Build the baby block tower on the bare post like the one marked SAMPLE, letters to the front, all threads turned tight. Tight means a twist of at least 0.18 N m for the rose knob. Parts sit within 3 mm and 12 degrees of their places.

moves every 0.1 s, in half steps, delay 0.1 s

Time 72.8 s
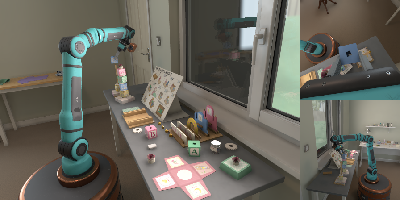C520 R424557654444583494489500599050

R496496529
R492498553
R491502565
R489502569
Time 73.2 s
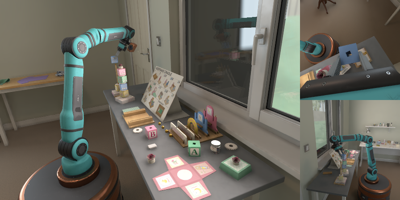C520 R424557660444583494489500599050

R490506565
R492508553
R494514542
R497518525
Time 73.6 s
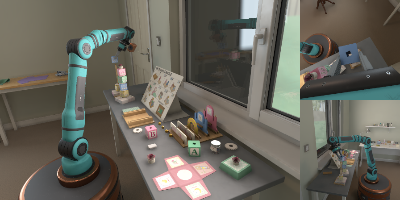C520 R422559670444583494489500599050

R498524513
R498528502
R500530498
R499532496
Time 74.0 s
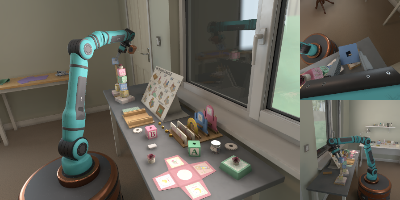C520 R422563673444583494489500599050

R499534496
R499542496
R500554498
R500570498
